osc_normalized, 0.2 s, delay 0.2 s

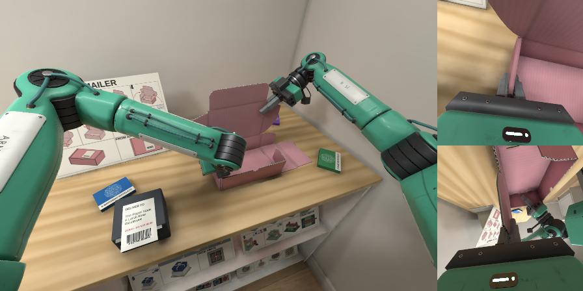R 705 -110 183, -32 74 -60, -91 -41 -2, 3. L 560 50 34, 51 24 -83, 43 -90 0, 10. Base. Camera 140 5 489, 76 5 -64, 7 -100 0

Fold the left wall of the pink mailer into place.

[0.000, 0.000, 0.000, 0.000, 0.000, 0.000, 1.00, -0.012, -0.005, 0.000, 0.000, 0.000, 0.000, 0.86, 0.000, 0.000, 0.000]
